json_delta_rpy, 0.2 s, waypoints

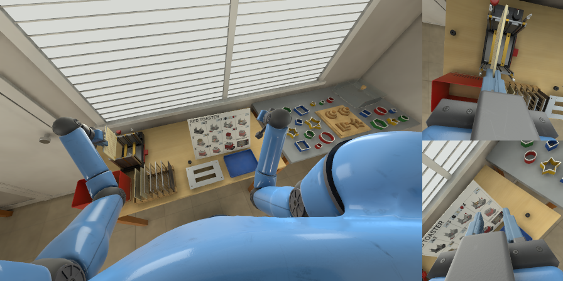R 510 -421 370, 62 -29 -73, -59 -78 -19, 40. L 638 408 296, 31 2 -95, 0 -100 -2, 3. Base. Camera 100 -20 914, 54 -15 -83, -27 -96 0

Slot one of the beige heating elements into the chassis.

{"right": {"position": {"x": -0.4, "y": 0.1, "z": 0.2}}, "left": {"position": {"x": 30.3, "y": 19.8, "z": -17.3}, "rotation": {"roll": -0.9, "pitch": 2.4, "yaw": 0.0}, "grip": 0.00}}
